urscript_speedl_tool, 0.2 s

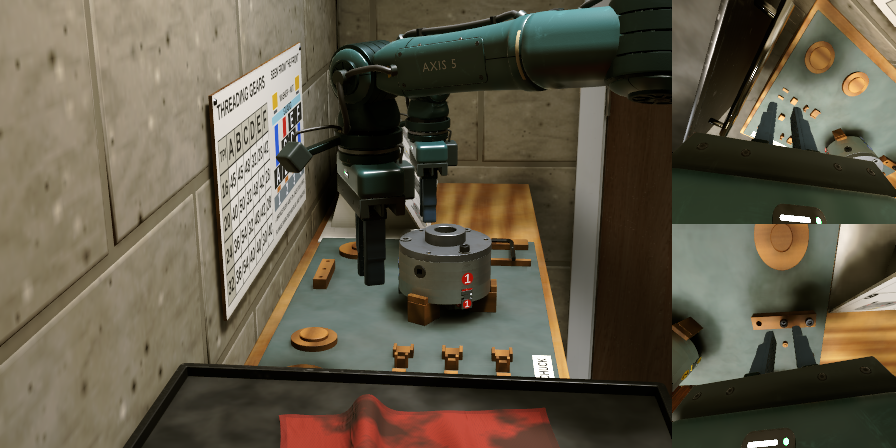R 136 421 1413, 1 100 1, -3 -1 100, 24. L 28 337 924, 0 100 0, -20 0 98, 21. Base. Camera 505, -1 30 96, 100 3 0

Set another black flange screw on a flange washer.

speedl(in_tool([0.000, 0.002, 0.056, 0.00, 0.00, 0.00]), a=5) # right
rq_move(199) # right
speedl(in_tool([0.000, 0.000, 0.000, 0.00, 0.00, 0.00]), a=5) # left
rq_move(207) # left
set_base([0.000, 0.000, 0.00])
